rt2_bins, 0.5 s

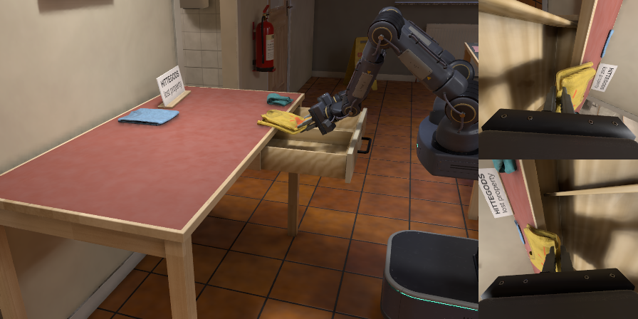R 603 -45 799, 83 17 -53, -54 0 -84, 8. L 604 69 799, 83 -17 -53, 53 0 84, 8. Base. Camera 261 1709 1364, 32 -87 -38, -94 -34 -2

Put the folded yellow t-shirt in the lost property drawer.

0 100 128 109 128 151 129 241 101 128 109 128 151 128 241 128 128 128
